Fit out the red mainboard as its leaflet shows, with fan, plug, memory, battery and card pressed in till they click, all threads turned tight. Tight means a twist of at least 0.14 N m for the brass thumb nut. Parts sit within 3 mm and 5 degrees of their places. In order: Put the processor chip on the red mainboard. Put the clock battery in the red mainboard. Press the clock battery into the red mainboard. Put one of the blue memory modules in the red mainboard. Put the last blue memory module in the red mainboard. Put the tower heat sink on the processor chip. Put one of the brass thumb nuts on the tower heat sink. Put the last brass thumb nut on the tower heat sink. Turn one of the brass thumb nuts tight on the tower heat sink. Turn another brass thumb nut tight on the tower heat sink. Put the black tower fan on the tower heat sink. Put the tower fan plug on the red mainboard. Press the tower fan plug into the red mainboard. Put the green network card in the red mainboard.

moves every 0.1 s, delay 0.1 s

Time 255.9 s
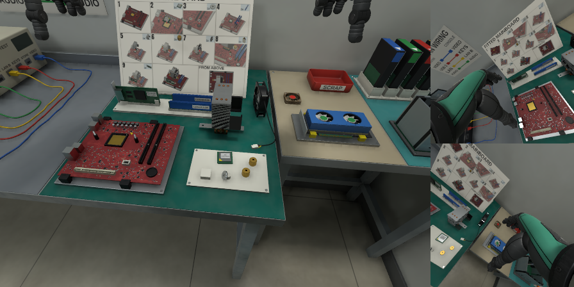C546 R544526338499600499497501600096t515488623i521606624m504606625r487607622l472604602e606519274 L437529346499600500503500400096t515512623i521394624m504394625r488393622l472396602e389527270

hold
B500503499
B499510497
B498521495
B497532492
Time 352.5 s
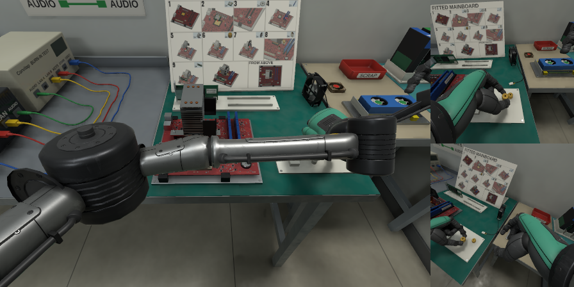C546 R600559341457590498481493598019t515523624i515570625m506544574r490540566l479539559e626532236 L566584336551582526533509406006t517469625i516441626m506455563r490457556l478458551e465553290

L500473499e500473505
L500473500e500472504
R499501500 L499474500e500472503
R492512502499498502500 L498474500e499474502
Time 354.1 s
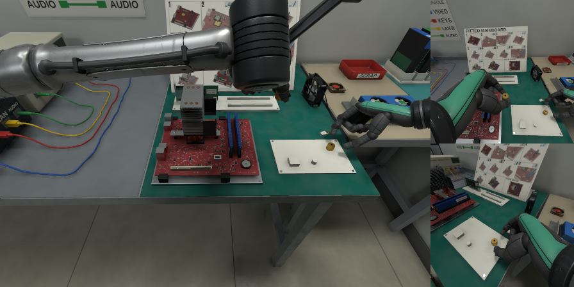C546 R576593345444581486467493594019t515523624i515570625m506544574r490540566l479539559e623535250 L521556338552581526533509406005t518468625i516442626m507455563r490457556l478458551e420531292

L438500503e444506475
L438499503e445505469
R500499499 L438500503e449504464
L439500503t500487496i502512496e453504460
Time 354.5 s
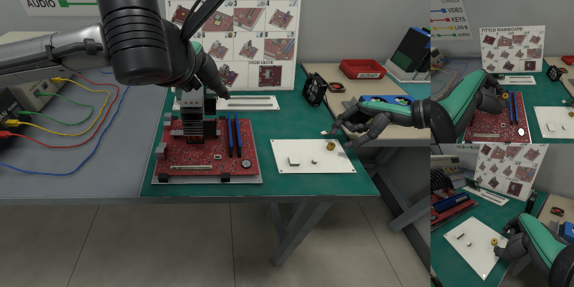C546 R576592344444581486468493594019t515523624i515570625m506544574r490540566l479539559e623534249 L497556339552582526533509406005t518468625i516442626m507455563r490457556l478458551e402532283

L442502503t499492498i501508498e458503458
L451511505499500500500
L464522508m500500501l500500501
L479535512t500491497i501510496
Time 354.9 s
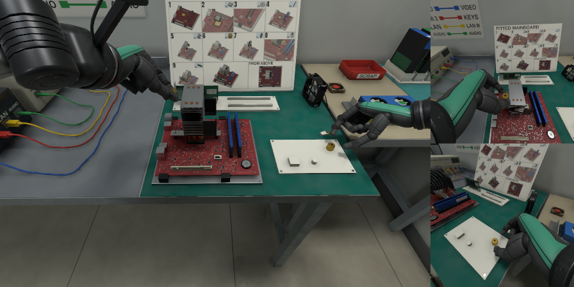C546 R576593344444581486468493594019t515523624i515570625m506544574r490540566l479539559e623535249 L475559341552582525533508406006t517468625i516441626m507455563r490457556l478458551e385534266

L491545514i501509497
L499547513i502510497
L503542511e505514506
L504529507501500499500t501489497i502512496e505509505
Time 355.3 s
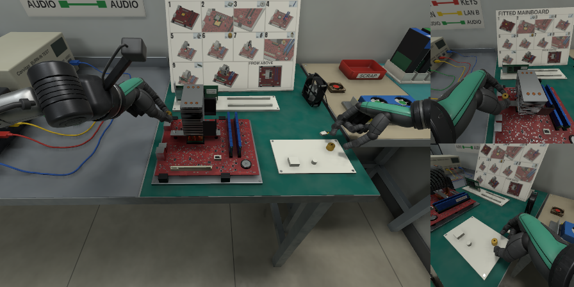C546 R576593344444581486468493594019t515523624i515570625m506544574r490540566l479539559e623534249 L471578346552582524533507406005t517468624i516441626m507455563r490457556l478458551e383541263

L503517504t501487496i502513495m500500499
L501508502t501489497i502511496l500500499
Lt500491498i501508497
Ll501500500
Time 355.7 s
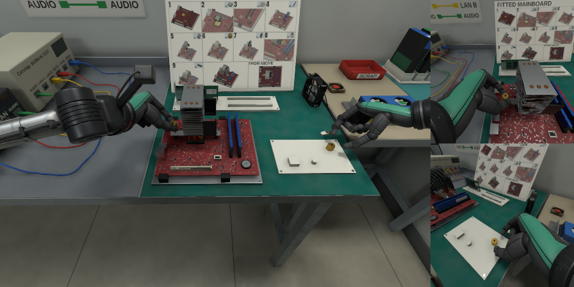C546 R576593344444581486468493594019t515523624i515570625m506544574r490540566l479539559e623535249 L472585348552581525533508406006t518469624i516442626m507455563r490457556l478458551e384544264

Lm500500501
hold
hold
hold
L500499500
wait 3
